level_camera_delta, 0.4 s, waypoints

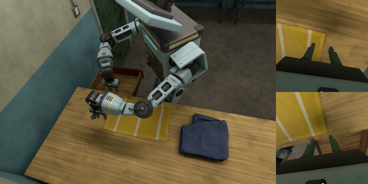R -277 945 722, 0 100 0, -96 0 28, 46. L -342 945 501, -3 100 -8, -96 -1 28, 46. Base. Camera 1893, -8 80 59, 100 10 0

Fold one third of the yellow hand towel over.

R493633508498501492500 L497632499501501492500 B500500500
